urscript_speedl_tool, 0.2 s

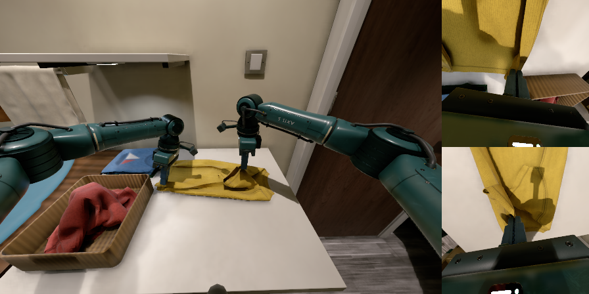R 82 328 414, -1 100 -4, 8 4 100, 2. L -207 385 395, -23 94 -23, -6 -25 -97, 2. Base. Head -1 31. Camera 430, 0 52 85, 100 0 0

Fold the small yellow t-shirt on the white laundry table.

speedl(in_tool([0.000, 0.078, 0.035, 0.06, 0.00, -0.04]), a=5) # right
rq_move(254) # right
speedl(in_tool([-0.002, -0.019, -0.001, -0.10, -0.01, 0.00]), a=5) # left
rq_move(255) # left
set_base([0.000, 0.000, 0.00])
set_head([0.00, 0.00])
